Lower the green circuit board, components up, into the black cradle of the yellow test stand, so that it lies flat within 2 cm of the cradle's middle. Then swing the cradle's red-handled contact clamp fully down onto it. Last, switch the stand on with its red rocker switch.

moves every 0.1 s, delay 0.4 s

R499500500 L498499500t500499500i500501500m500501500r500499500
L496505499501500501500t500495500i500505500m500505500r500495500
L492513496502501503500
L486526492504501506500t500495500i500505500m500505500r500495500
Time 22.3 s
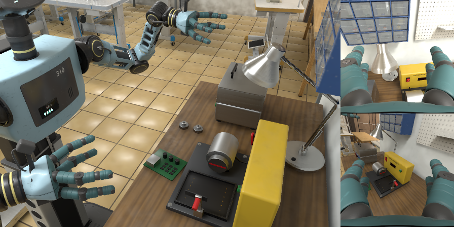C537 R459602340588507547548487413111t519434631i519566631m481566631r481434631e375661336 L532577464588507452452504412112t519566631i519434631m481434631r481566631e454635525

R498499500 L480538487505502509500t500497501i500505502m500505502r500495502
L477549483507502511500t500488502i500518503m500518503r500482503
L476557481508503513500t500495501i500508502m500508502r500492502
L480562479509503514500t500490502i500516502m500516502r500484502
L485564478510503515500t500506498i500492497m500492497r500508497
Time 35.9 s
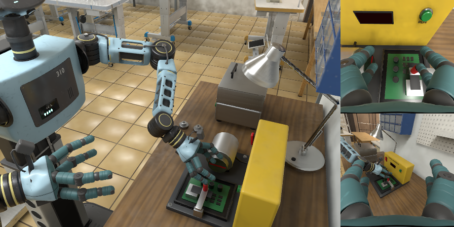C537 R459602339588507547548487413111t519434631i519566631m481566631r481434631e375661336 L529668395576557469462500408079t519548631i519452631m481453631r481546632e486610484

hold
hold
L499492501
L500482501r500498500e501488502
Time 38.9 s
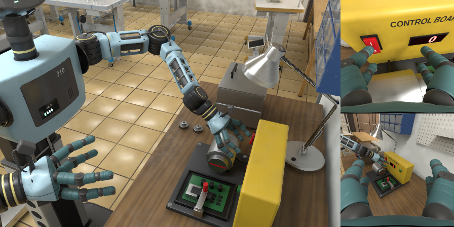C537 R460602339588507547548487413111t519434631i519566631m481566631r481434631e375661336 L553661420570557457447500415089t519553631i519447632m481448631r481552631e480602507

L481464507
L488477504
hold
hold
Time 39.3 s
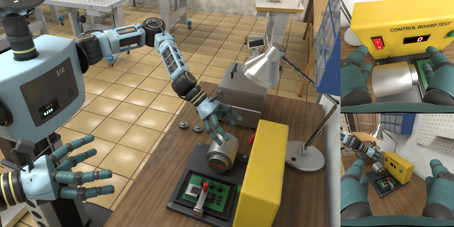C537 R459602340588507547548487413111t519434631i519566631m481566631r481434631e375661336 L543646424570557456447500415101t519558631i519441631m481441631r481559631e475597516

L498498501
hold
hold
hold
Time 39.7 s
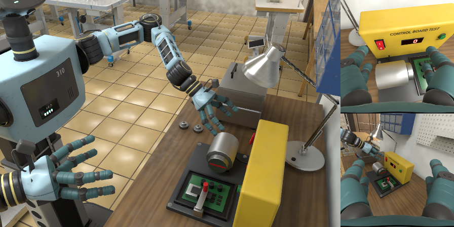C537 R459602340588507547548487413111t519434631i519566631m481566631r481434631e375661336 L540641424569557456447500415101t519558631i519441631m481441631r481559631e473594518

hold
hold
hold
hold
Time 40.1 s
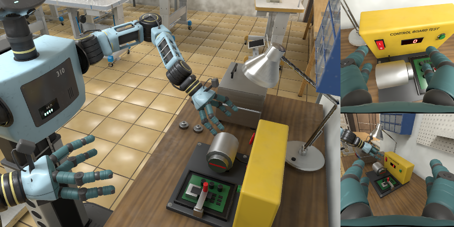C537 R459602340588507547548487413111t519434631i519566631m481566631r481434631e375661336 L540641425569557456447500415101t519558631i519441631m481441631r481559631e473594518

hold
hold
hold
hold
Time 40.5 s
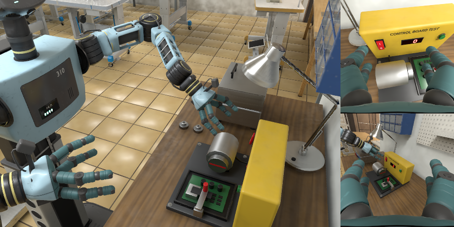C537 R459602340588507547548487413111t519434631i519566631m481566631r481434631e375661336 L540641425569557456447500415101t519558631i519441631m481441631r481559631e473594518

done
